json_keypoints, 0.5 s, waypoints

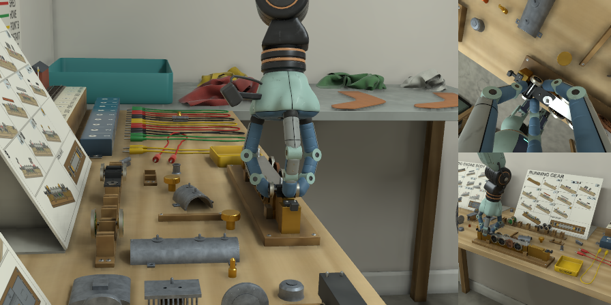R 354 217 63, -7 27 -96, 23 -93 -28, 30, tips 0 -22 147, 21 12 148, -20 12 147. Base. Camera 340 1053 304, 10 -97 -23, -99 -11 3
{"arm": {"points": [362.5, 184.9, 178.4, 348.4, 240.5, 70.0, 359.9, 193.6, 56.1], "thumb": [0.0, -22.0, 147.1], "index": [20.8, 11.9, 147.6], "middle": [-20.3, 11.7, 147.5]}, "base": [0.0, 0.0, 0.000]}

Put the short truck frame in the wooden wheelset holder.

{"arm": {"points": [362.5, 184.9, 178.4, 350.6, 231.7, 67.4, 357.7, 202.4, 58.8], "thumb": [0.0, -19.6, 146.0], "index": [14.1, 8.0, 146.7], "middle": [-13.8, 8.4, 146.3]}}
